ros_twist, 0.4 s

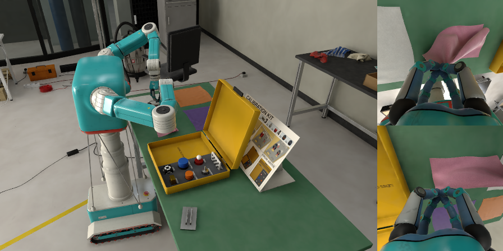R 332 -161 124, -2 20 -98, 64 75 14, 0, tips 0 -7 120, 5 0 119, 0 7 119, -5 0 119. L 314 33 126, 2 -20 -98, 78 -61 14, 1, tips 0 7 120, 9 0 121, 0 -8 120, -5 0 119. Base. Camera 166 -1473 952, 18 81 -56, 97 -22 -1

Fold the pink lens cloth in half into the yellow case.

right_twist: {linear: {x: 0.002, y: 0.005, z: 0.023}, angular: {x: -0.02, y: 0.01, z: 0.00}}
right_gripper: {position: 0.002}
right_thumb: {thumb_x: 0.000, thumb_y: -0.025, thumb_z: 0.025}
right_index: {index_x: 0.043, index_y: 0.000, index_z: 0.033}
right_middle: {middle_x: 0.000, middle_y: 0.042, middle_z: 0.036}
right_ring: {ring_x: -0.043, ring_y: 0.000, ring_z: 0.036}
left_twist: {linear: {x: 0.002, y: 0.003, z: 0.024}, angular: {x: 0.02, y: 0.00, z: 0.00}}
left_gripper: {position: 0.000}
left_thumb: {thumb_x: 0.000, thumb_y: 0.000, thumb_z: 0.000}
left_index: {index_x: 0.000, index_y: 0.000, index_z: 0.000}
left_middle: {middle_x: 0.000, middle_y: 0.000, middle_z: 0.000}
left_ring: {ring_x: 0.000, ring_y: 0.000, ring_z: 0.000}
cmd_vel: {linear: {x: 0.000, y: 0.000}, angular: {z: 0.000}}
